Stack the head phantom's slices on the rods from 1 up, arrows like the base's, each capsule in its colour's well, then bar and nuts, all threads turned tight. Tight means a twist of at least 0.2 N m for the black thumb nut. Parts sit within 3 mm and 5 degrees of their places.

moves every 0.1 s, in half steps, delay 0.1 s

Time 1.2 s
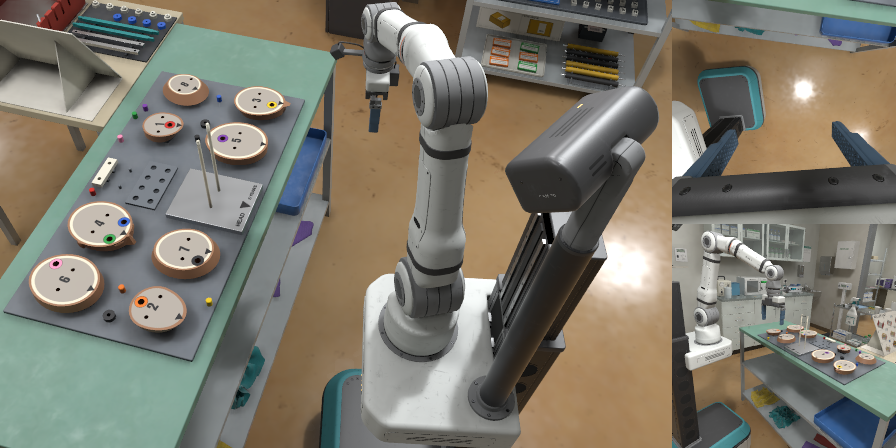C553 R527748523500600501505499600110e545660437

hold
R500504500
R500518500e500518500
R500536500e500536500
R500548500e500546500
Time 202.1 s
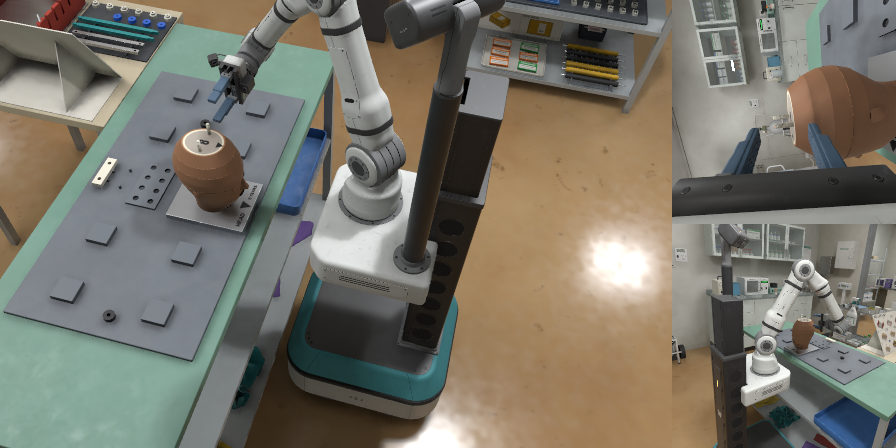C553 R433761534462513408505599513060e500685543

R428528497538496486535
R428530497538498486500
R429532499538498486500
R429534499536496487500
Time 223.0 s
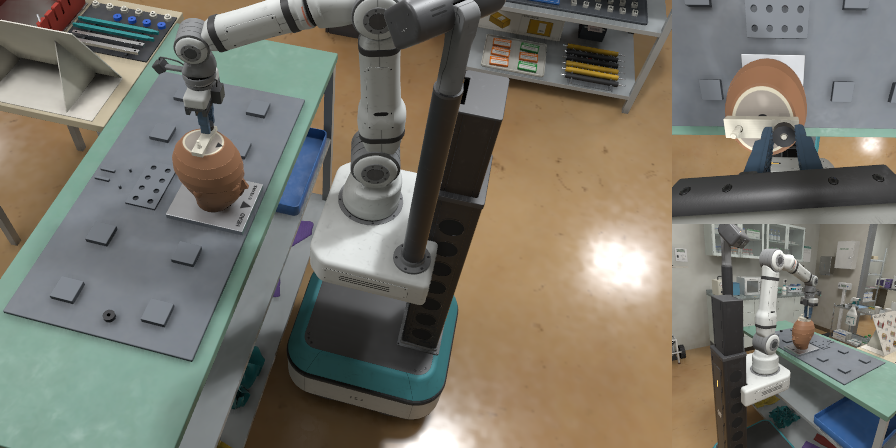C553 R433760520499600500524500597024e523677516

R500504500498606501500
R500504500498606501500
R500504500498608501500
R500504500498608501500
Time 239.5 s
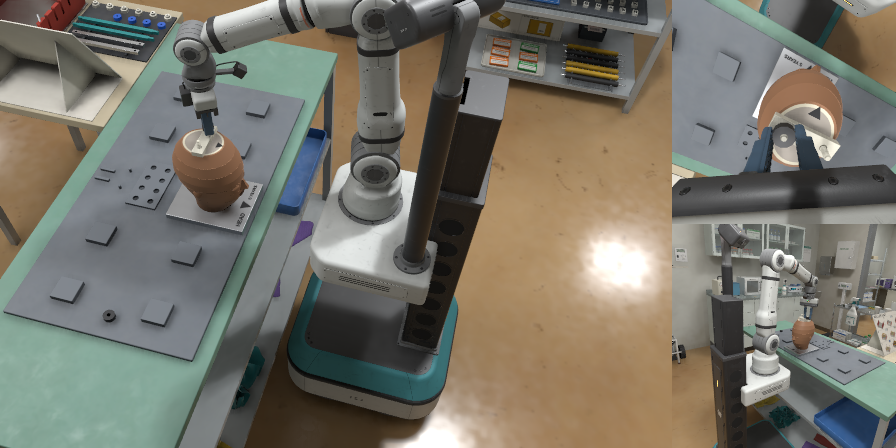C553 R432761520499600500523500403024e522677516

hold
hold
R500500500500500500510
R500500500500500500509
hold
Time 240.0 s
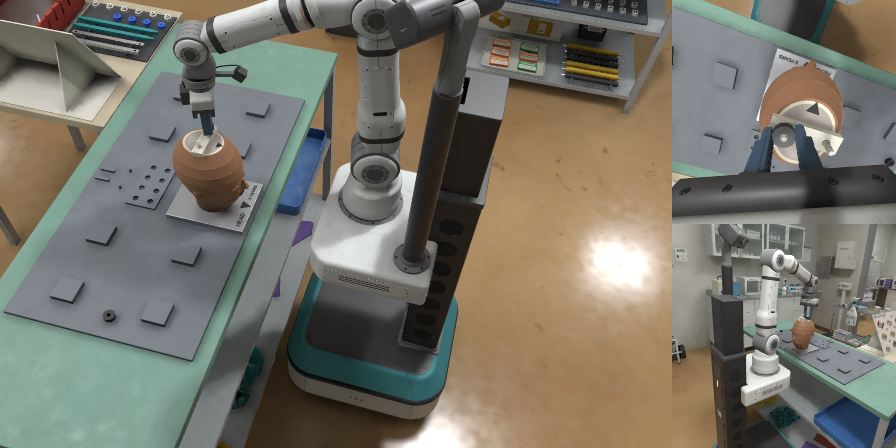C553 R432761520499600500516500401024e522677516

hold
R500500500500496500500
R500500500500462500500
R500500500500418500500
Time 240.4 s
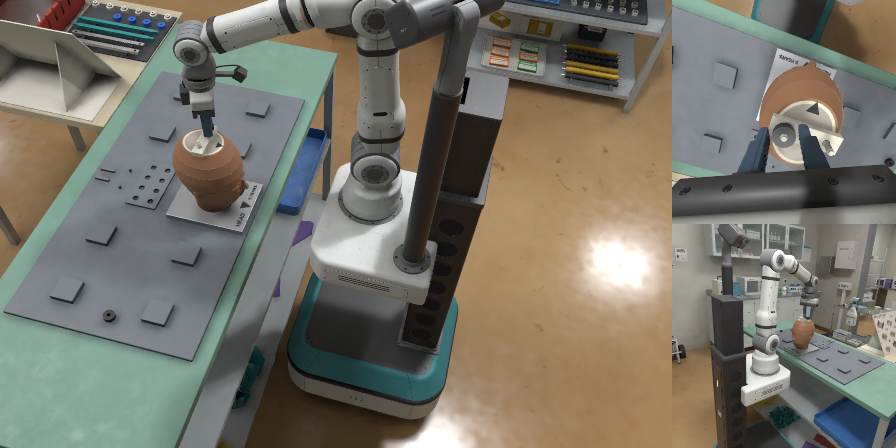C553 R432761520499600500517500402033e522677516

R500500500500394500500
R500500500500388500500
R500500500500386500500
R500500500500386500500
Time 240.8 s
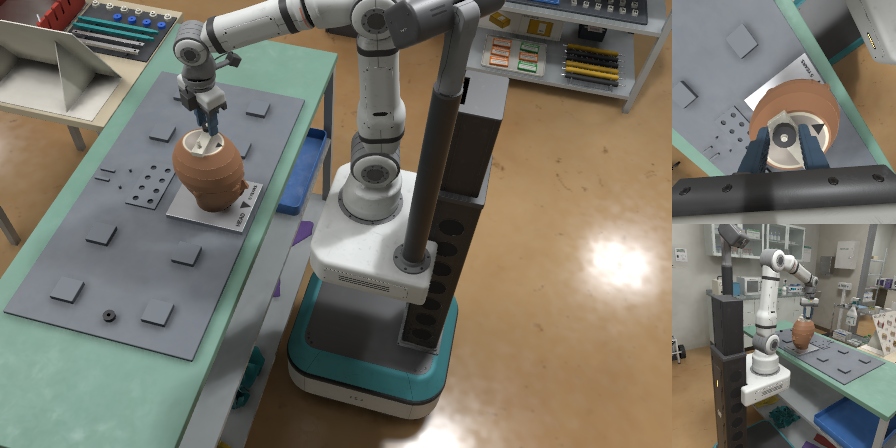C553 R432761520499600500577501436033e522677516

R500500500500388500500
R500500500500388500500
R500500500500388500500
R501500502500388500500
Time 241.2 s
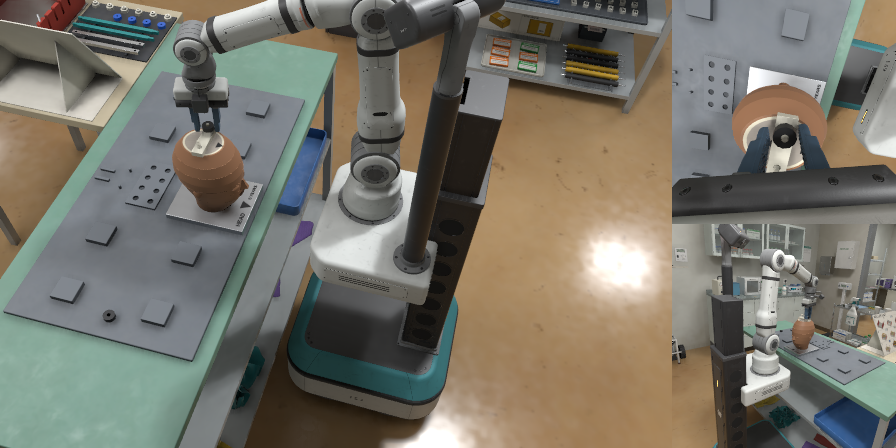C553 R432761520499600500599501514033e522677516

R501500502502386499500
R500498500503386501500
R499498498500388500500
R502500499500388500500
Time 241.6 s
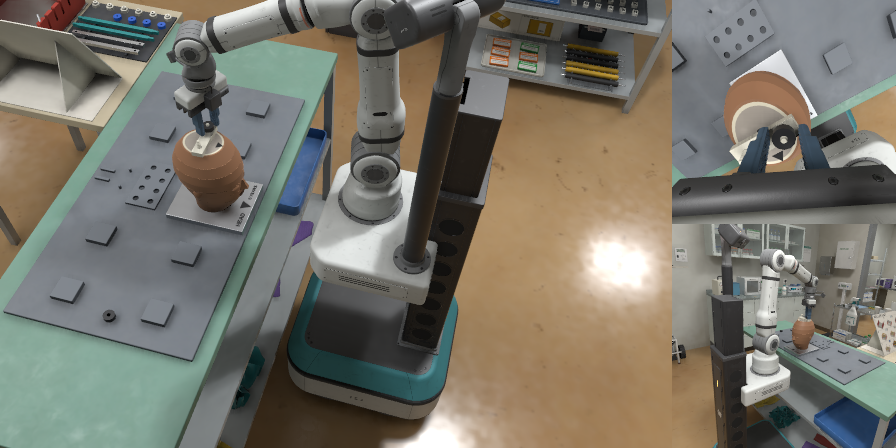C553 R432761520499600500556501583033e522677516

R500500500500386500500
R500500500500386500500
R500500500502388499500
R500500500502388499500
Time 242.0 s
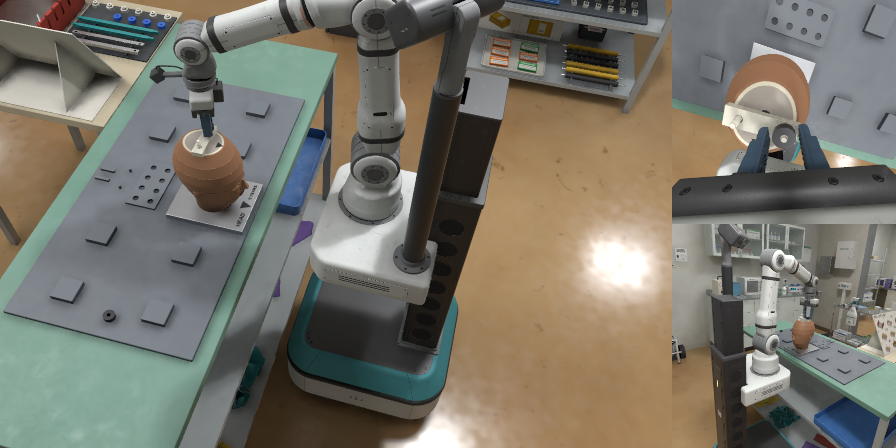C553 R433761520499600499476500597033e522677516

R500500500500388500500
R500500500500388500500
R500500500501386502500
R500500500501386502500
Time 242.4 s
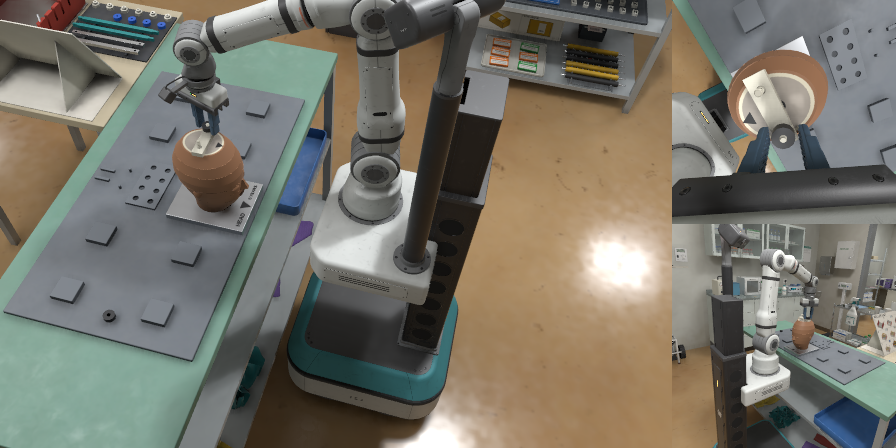C553 R432761520499600500412499548033e522677516

R500498500500388500500
R500498500502388499500
R500500500502386499500
R500500500500386500500
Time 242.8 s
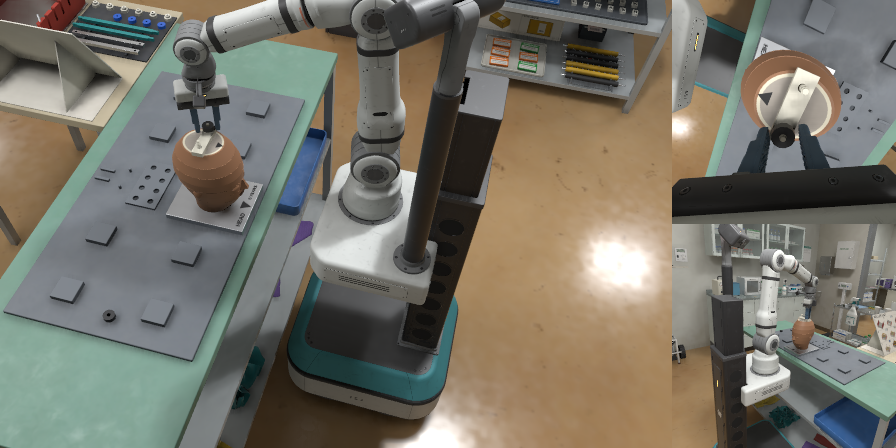C553 R432761520499600500406499467033e522677516

R500500500500388500500
R500500500500390500500
R500500500500424500500
R500500500500470500500
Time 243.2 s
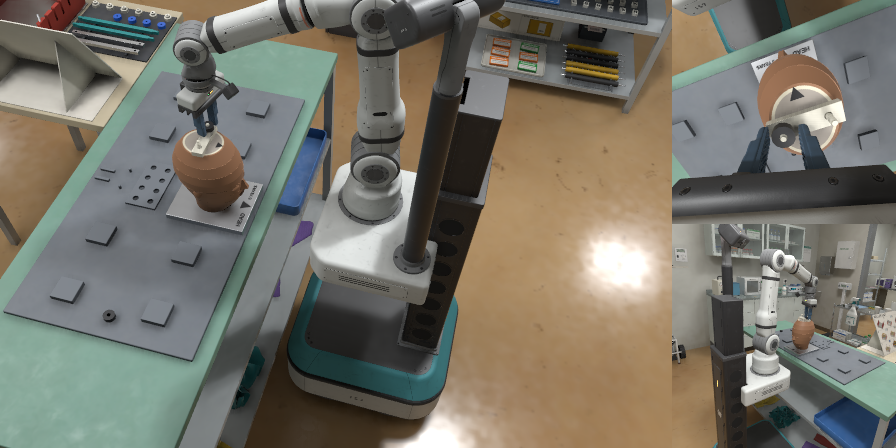C553 R432761520499600500461500408033e522677516

hold
R500500500500500500476
hold
hold
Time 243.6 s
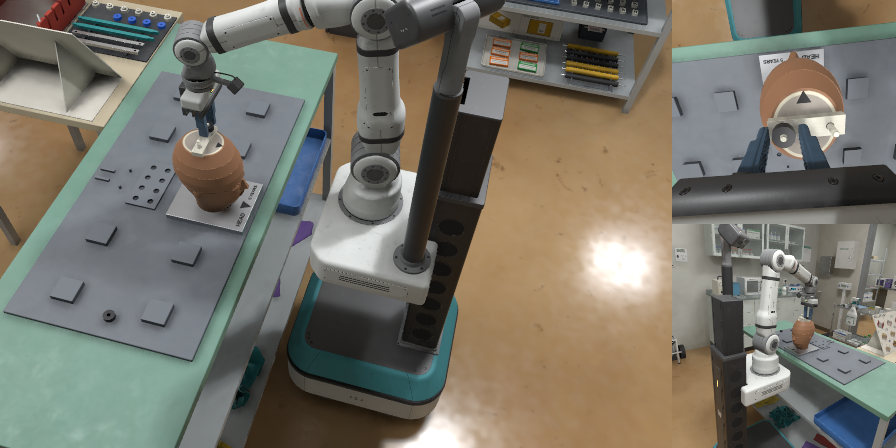C553 R432761520499600500474500404033e522677516

hold
hold
hold
R502498499500502500500
R502498499500538500500
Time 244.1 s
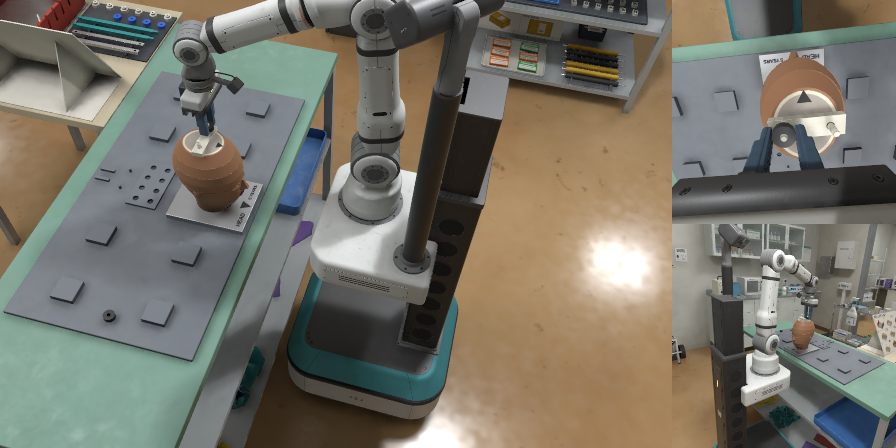C553 R432761520499600500473500404026e522677516

R502498499500582500500
R502498499500606500500
R502500499498612501500
R502500499498614501500
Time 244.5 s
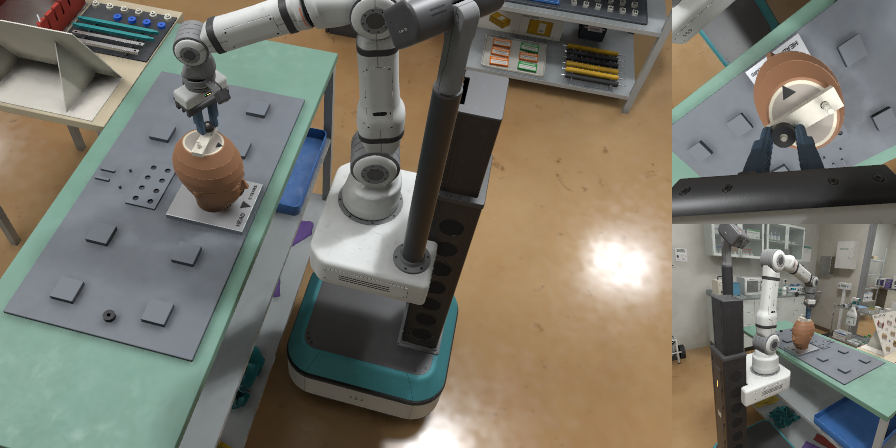C553 R432761520499600500424499435026e522677516

R499500498500614500500
R499498498500614500500
R499498498498614501500
R499500498498612501500
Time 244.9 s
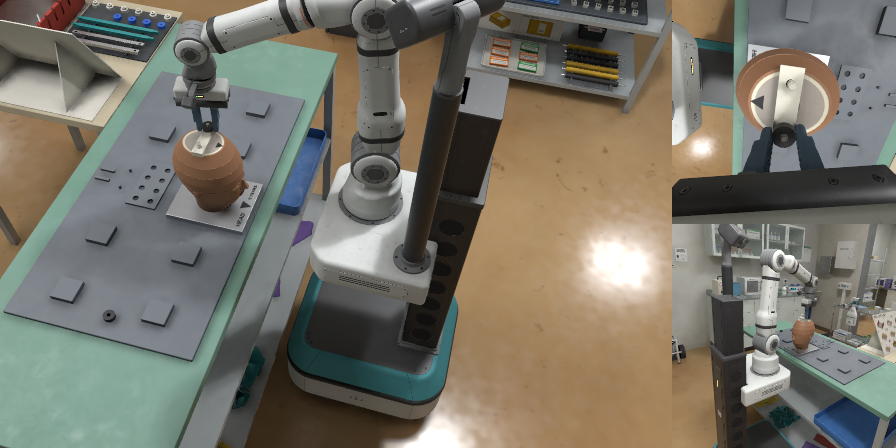C553 R433761520499600500401499513026e522677516

R499500498498612501500
R497500499500614500500
R497500499500614500500
R497500499498612501500
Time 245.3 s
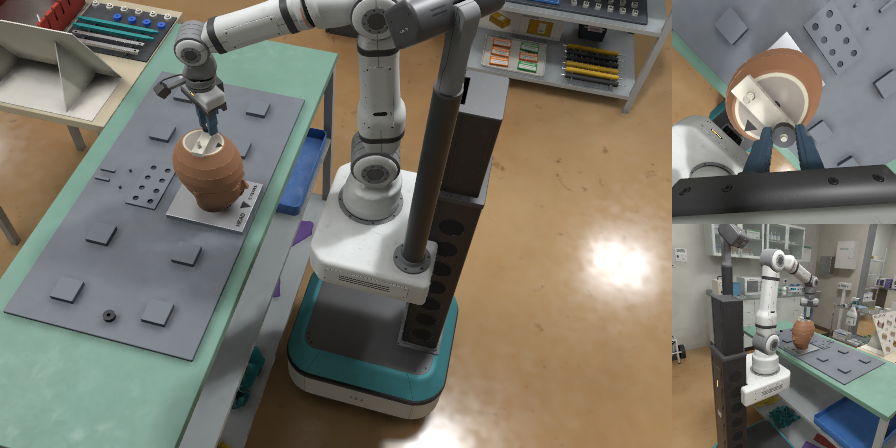C553 R433761520499600500443499582026e522677516

R497500499498612501500
R496500500498614501500
R496500501498614501500
R496500501498612501500
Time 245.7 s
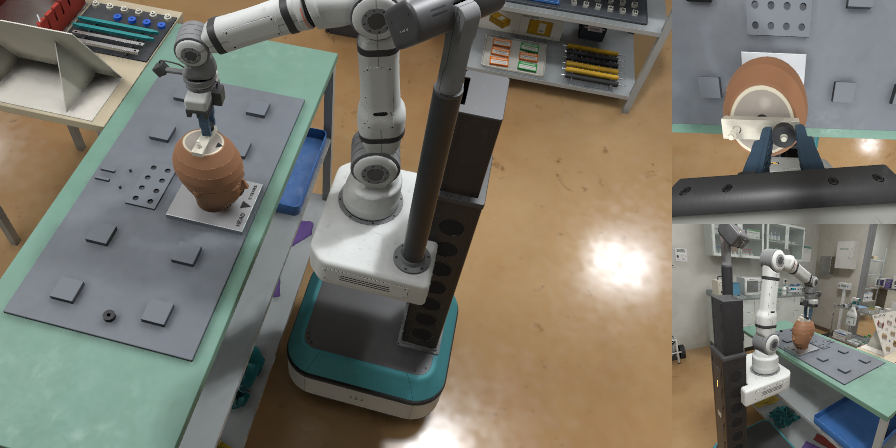C553 R433761520499600500523500597026e522677516

R496500501500612500500
R496500501501614502500
R497500503501614502500
R497500503500612500500
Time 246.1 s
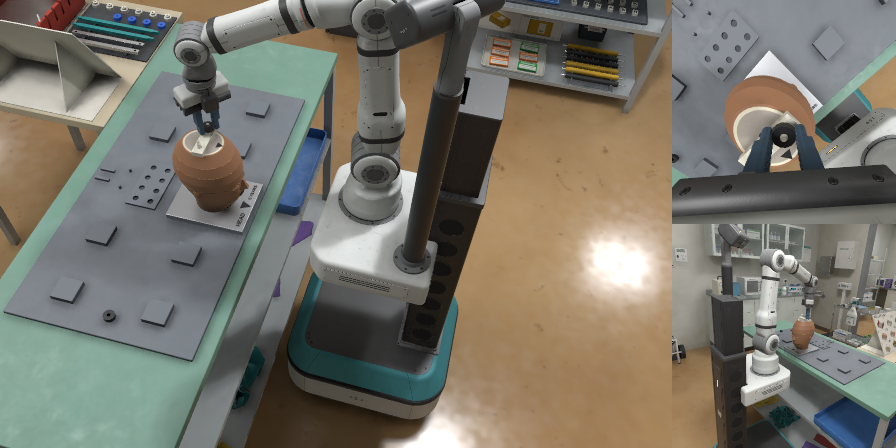C553 R433762519499600500588501548026e522677516

R499500503498612501500
R499500503500614500500
R499500503500614500500
R499500503500612500500
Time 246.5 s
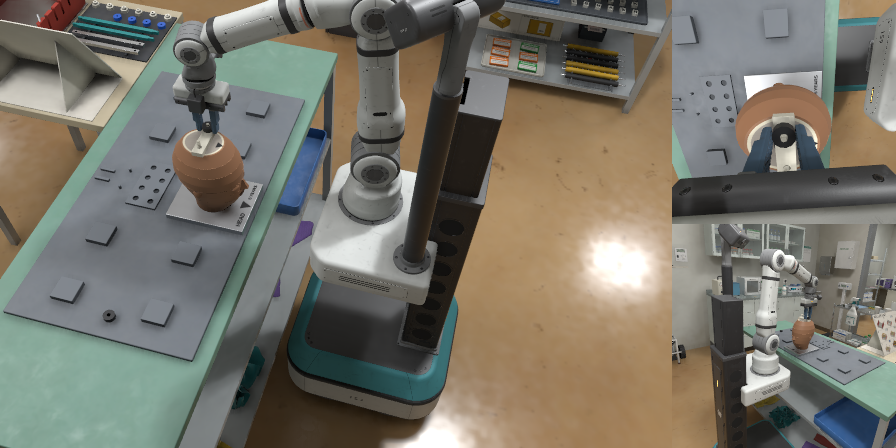C553 R433762519499600499595501467026e522677516

R499500503500612500500
R501500502500614500500
R501500502500610500500
R501500502500576500500
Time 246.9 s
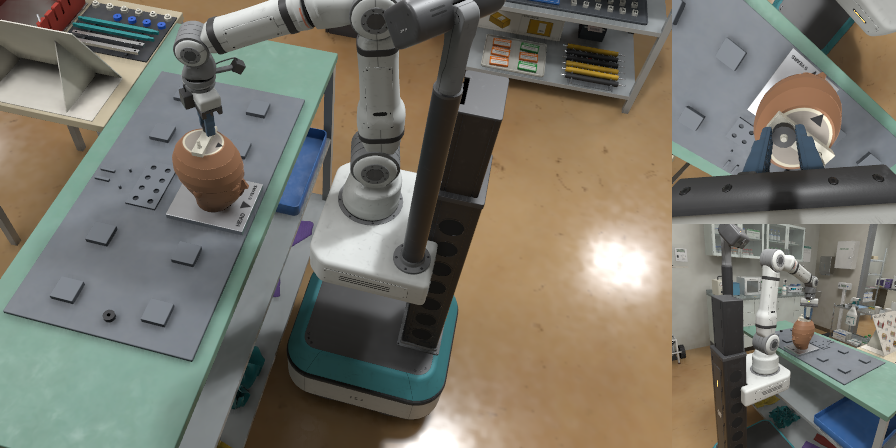C553 R432762520499600500540500408026e522677516

R501500502500532500500
hold
hold
R501500502500500500510
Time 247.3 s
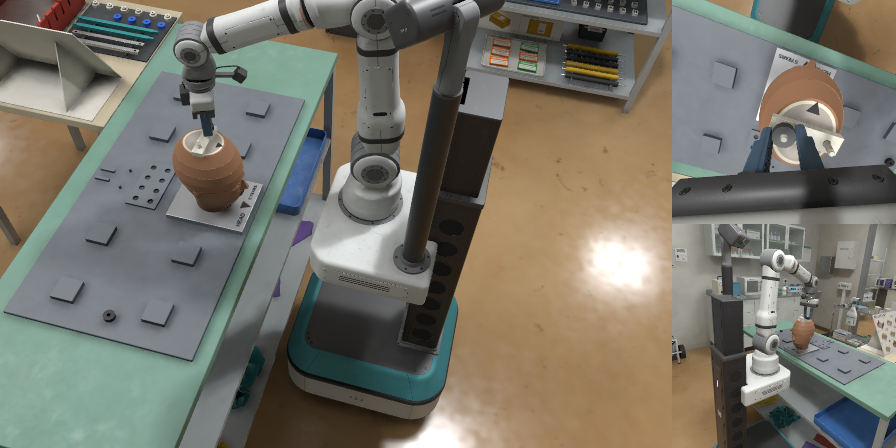C553 R432762520499600500517500401026e522677516

R501500502500500500507
hold
R499498498500498500500
R499498498500482500500
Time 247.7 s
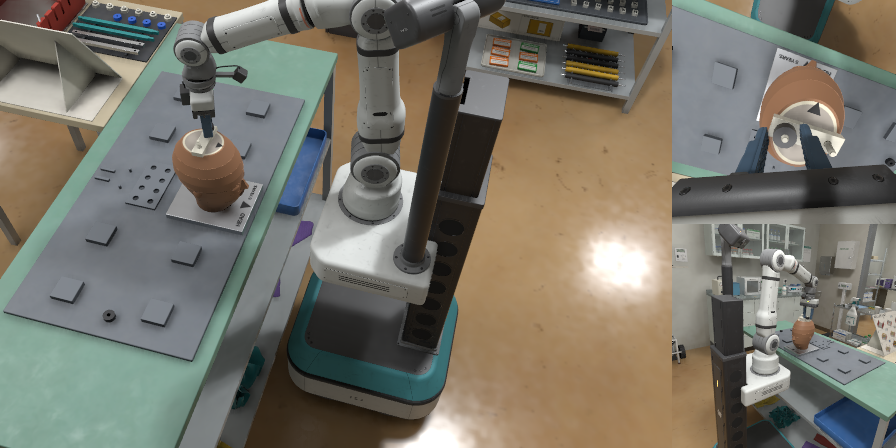C553 R432762520499600500516500401033e522677516

R500500500500440500500
R500500500500406500500
R502500499500392500500
R502500499500390500500
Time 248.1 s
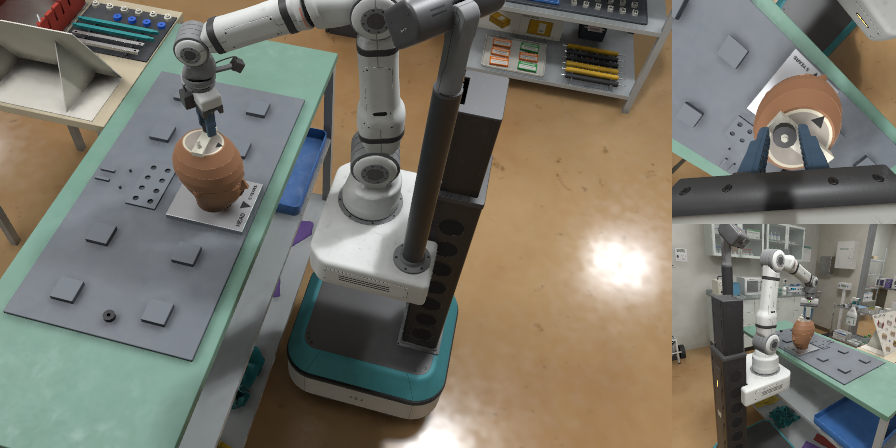C553 R432762520499600500561501421033e522677516

R500500500500388500500
R498500501500388500500
R500500500502390499500
R500500500503390501500
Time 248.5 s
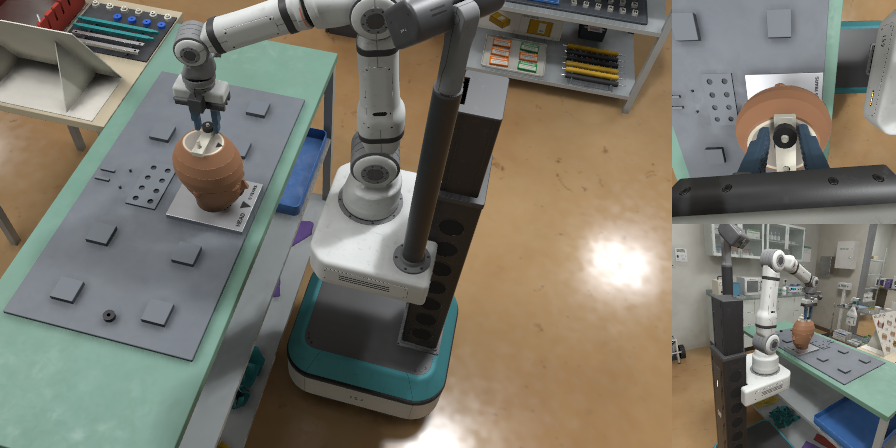C553 R432762520499600500600501491033e522677516

R500498500500388500500
R501498502500388500500
R500500500500390500500
R502500499500390500500
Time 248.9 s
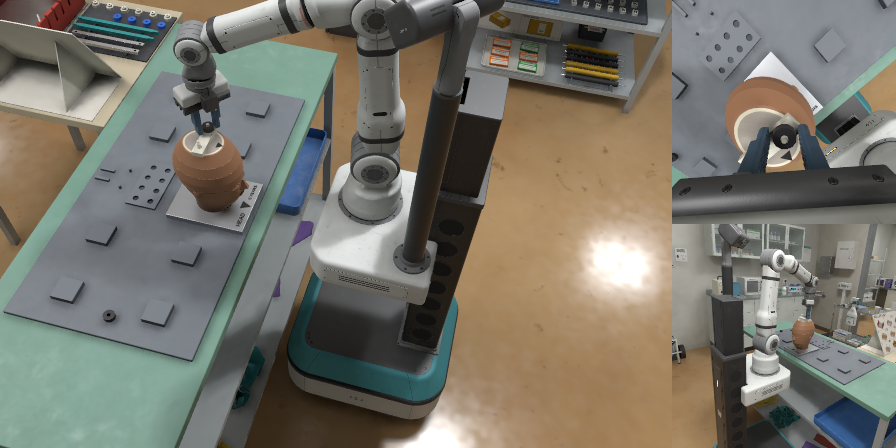C553 R432762520499600500575501567033e522677516

R500500500500390500500
R500500500502390499500
R500500500502388499500
R500500500500388500500
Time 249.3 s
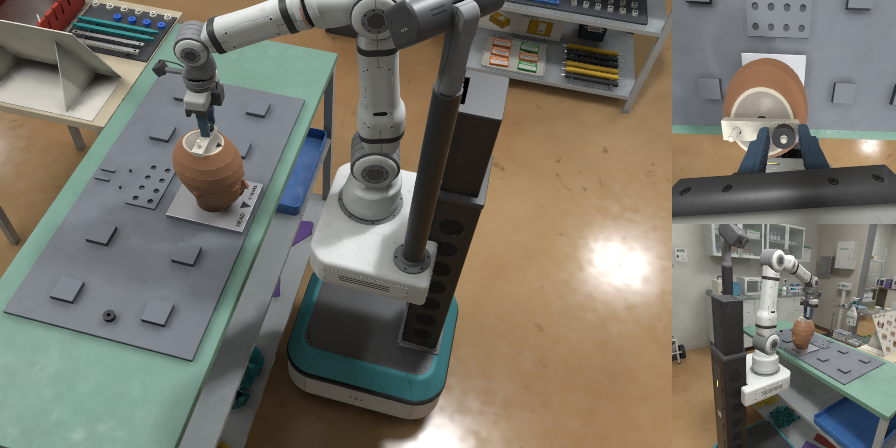C553 R433762520499600500503500600033e522677516

R500500500500390500500
R500500500500390500500
R500500500500388500500
R500500500501388502500
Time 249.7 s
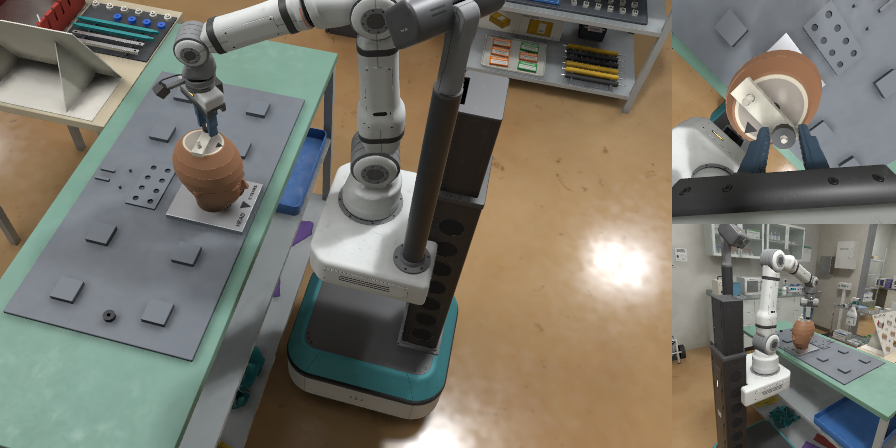C553 R432762520499600500428500570033e522677516

R500500500501390502500
R500498500502390499500
R500498500502390499500
R500500500500406500500
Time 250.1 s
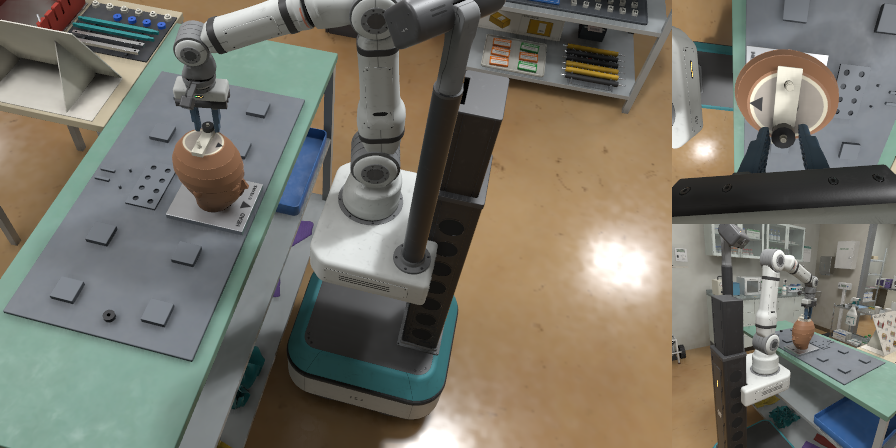C553 R432761520499600500400499495033e522677516

R500500500500448500500
R500500500500484500500
hold
R500500500500500500476
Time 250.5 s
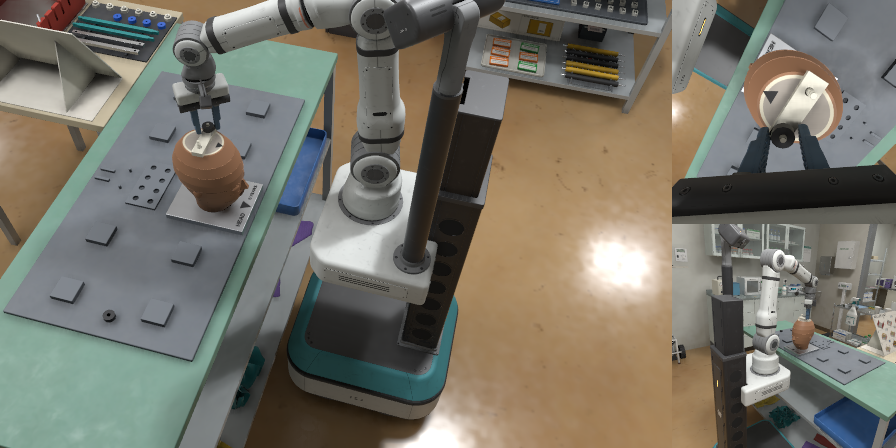C553 R432762520499600500407499463033e522677516

hold
R500500500
hold
hold
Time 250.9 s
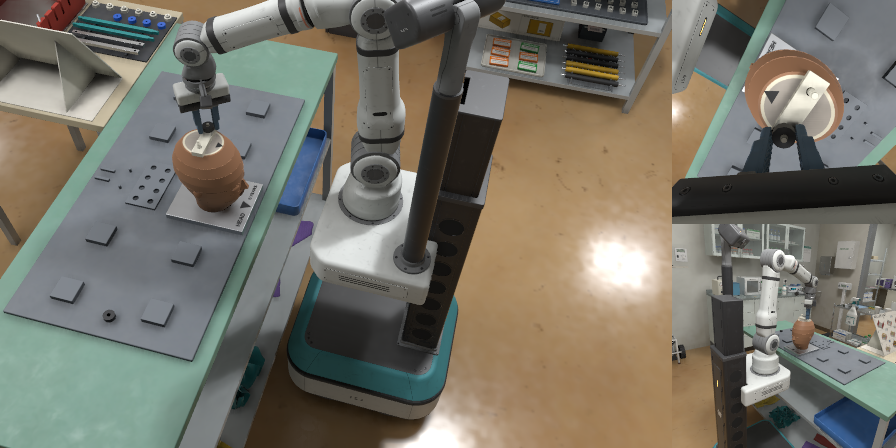C553 R433762520499600500407499463026e522677516

hold
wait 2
R500500500501542502500
R500500500499582503500
R500500500498598501500
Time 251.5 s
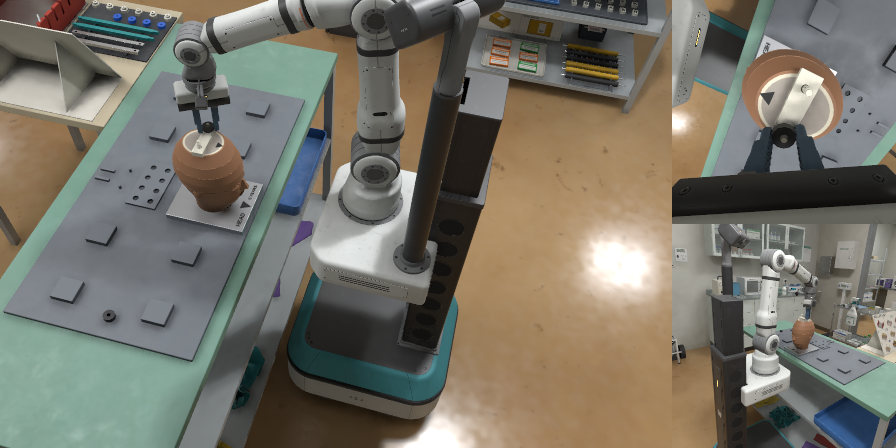C553 R433762520499600500402499482026e522677516

R500500500498600501500
R500500500500600500500
R498500501500598500500
R498500501500598500500
